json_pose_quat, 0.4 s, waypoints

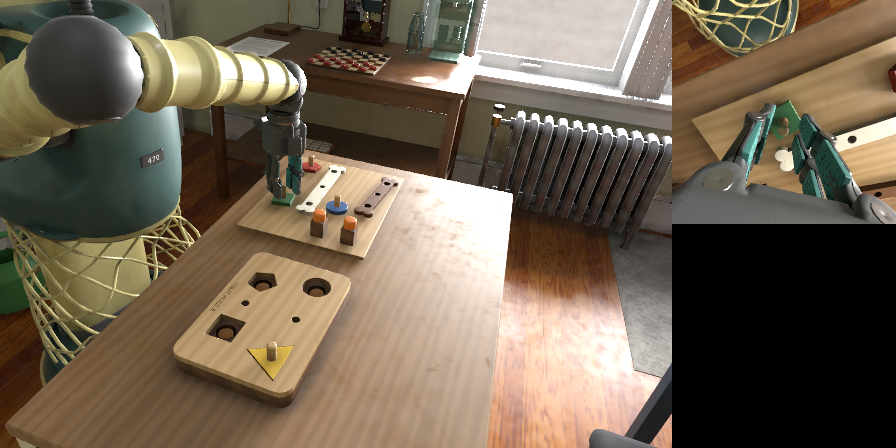R 458 138 49, 1 0 -100, 42 91 0, 34. Camera 1048 -631 597, -42 72 -55, 84 54 6
{"arm": {"position": [0.458, 0.138, 0.049], "rotation": [0.003, 0.215, 0.977, -0.001], "gripper": 0.034}}

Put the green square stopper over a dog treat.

{"arm": {"position": [0.459, 0.138, 0.049], "gripper": 0.000}}
